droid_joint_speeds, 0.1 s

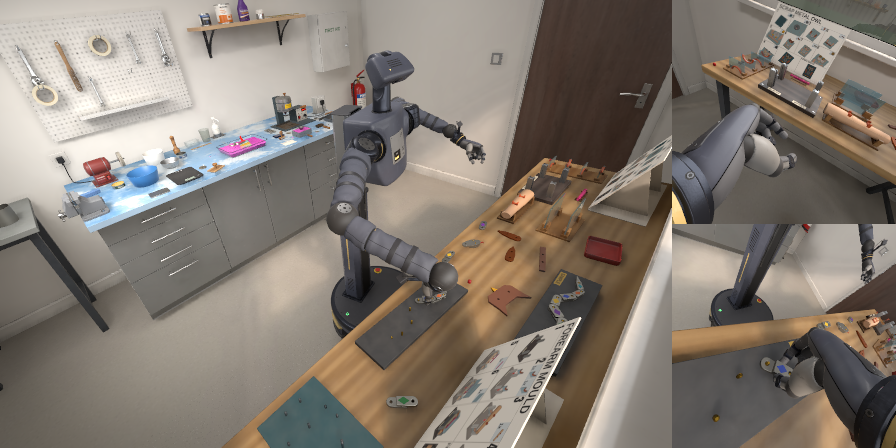R joints 58 72 -74 74 118 -91 -119, 412 -461 32, 0 0 -100, -43 90 0, 6, tips 14 33 124, 15 63 125, 6 45 63, -10 42 56, -22 41 51. L joints 98 124 -125 115 138 -20 -8, 359 459 101, 39 -69 -61, -86 -50 1, 15, tips 15 -26 124, 15 -68 126, 7 -43 74, -10 -40 66, -21 -39 60. Torso joints 730. Base. Camera 601 -1178 824, -48 68 -56, 85 52 -9

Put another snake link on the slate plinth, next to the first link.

[0.01, 0.00, 0.01, -0.01, 0.00, -0.02, 0.00, 0.93, 0.010, -0.012, 0.000, 0.000, 0.022, 0.001, 0.000, 0.000, 0.000, 0.000, 0.000, 0.000, 0.000, 0.000, 0.000, -0.01, 0.00, 0.00, 0.00, 0.00, 0.01, 0.01, 0.84, 0.000, 0.000, 0.000, 0.000, 0.000, 0.000, 0.000, 0.000, 0.000, 0.000, 0.000, 0.000, 0.000, 0.000, 0.000, 0.000, 0.000, 0.000, 0.00]
